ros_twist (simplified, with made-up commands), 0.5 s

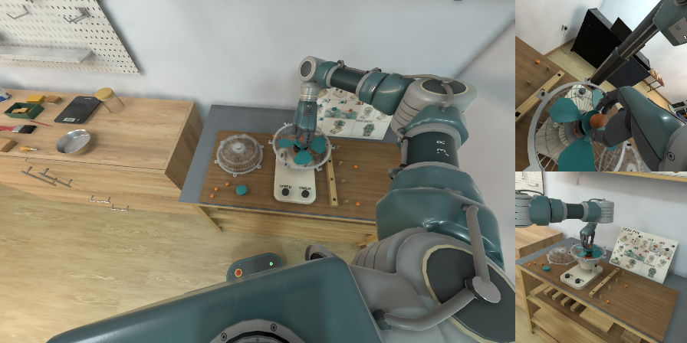R 499 -293 217, 1 -1 -100, -94 35 -1, 37, tips 15 21 125, 24 73 125, 6 73 125, -10 40 66, -22 40 59. Base. Head -14 60. Camera 119 -21 724, 48 -11 -87, -23 -97 0

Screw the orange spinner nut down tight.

twist: {linear: {x: 0.001, y: 0.000, z: 0.002}, angular: {x: 0.00, y: 0.00, z: 0.00}}
gripper: {position: 0.024}
thumb: {thumb_x: 0.000, thumb_y: 0.009, thumb_z: -0.002}
index: {index_x: 0.001, index_y: -0.019, index_z: -0.001}
middle: {middle_x: 0.000, middle_y: -0.018, middle_z: 0.000}
ring: {ring_x: 0.000, ring_y: 0.000, ring_z: 0.000}
little: {little_x: 0.000, little_y: 0.000, little_z: 0.000}
cmd_vel: {linear: {x: 0.000, y: 0.000}, angular: {z: 0.000}}
head: {pan: 0.00, tilt: 0.00}
